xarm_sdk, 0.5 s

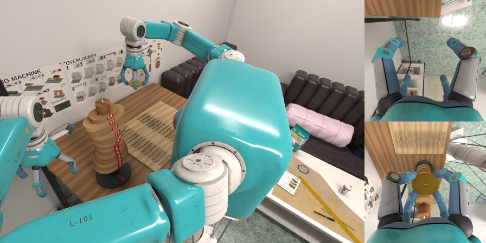R 403 -179 483, -1 1 -100, -46 89 1, 51, tips 0 -32 123, 33 0 123, 0 32 123, -32 0 123. L 435 265 417, 2 0 -100, -88 -48 -2, 107, tips 0 60 123, 60 0 123, 0 -60 123, -61 0 123. Base. Camera 58 477 917, 13 -75 -65, -95 -28 13
right.set_servo_cartesian([402.9, -179.5, 482.7, 179.2, -0.5, -152.6])
right.set_gripper_position(343)
right.move_thumb(0.0, -31.8, 123.2)
right.move_index(33.0, 0.0, 123.3)
right.move_middle(0.0, 32.5, 123.2)
right.move_ring(-31.5, 0.0, 123.2)
left.set_servo_cartesian([435.4, 264.9, 416.6, -179.1, -0.6, -61.4])
left.set_gripper_position(721)
left.move_thumb(0.0, 59.9, 123.1)
left.move_index(60.1, 0.0, 123.3)
left.move_middle(0.0, -60.4, 123.3)
left.move_ring(-60.5, 0.0, 123.3)
base.move(0.0, 0.0, 0.0)

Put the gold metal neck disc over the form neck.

right.set_servo_cartesian([444.0, -71.8, 496.3, 179.5, -0.2, -152.7])
right.set_gripper_position(243)
right.move_thumb(0.0, -28.3, 122.5)
right.move_index(28.4, 0.0, 122.6)
right.move_middle(0.0, 27.9, 122.4)
right.move_ring(-27.7, 0.0, 122.4)
left.set_servo_cartesian([435.1, 264.9, 416.7, -179.2, -0.7, -61.4])
left.move_thumb(0.0, 60.1, 123.0)
left.move_index(59.8, 0.0, 123.3)
left.move_middle(0.0, -60.6, 123.3)
left.move_ring(-60.3, 0.0, 123.4)
base.move(0.0, -0.1, 0.0)
